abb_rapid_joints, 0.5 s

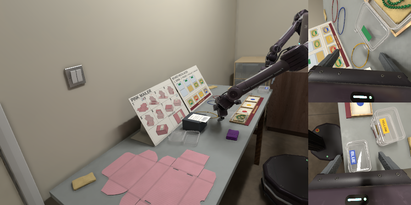R joints 41 109 -94 123 -21 13 24, 265 -353 83, 24 45 -86, 95 -31 10, 102. L joints 69 50 -108 63 -16 43 -39, 592 244 65, 26 -75 -61, -20 58 -79, 110. Torso joints 798. Base. Camera 504 1421 605, 38 -85 -36, -92 -37 -11
T_ROB_R: MoveAbsJ [41.5,108.6,-93.8,123.0,-21.0,12.5,24.5], vmax, fine, tool0;
T_ROB_R: g_MoveTo 102.5;
T_ROB_L: MoveAbsJ [69.5,50.4,-108.2,63.1,-15.5,42.5,-38.8], vmax, fine, tool0;
T_ROB_L: g_MoveTo 110.0;
Set_torso [798.0];
Set_base [0.0,0.0,0.0];

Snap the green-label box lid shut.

T_ROB_L: MoveAbsJ [69.2,50.7,-107.4,66.7,-15.5,38.9,-38.1], vmax, fine, tool0;
Set_base [0.0,0.2,0.0];
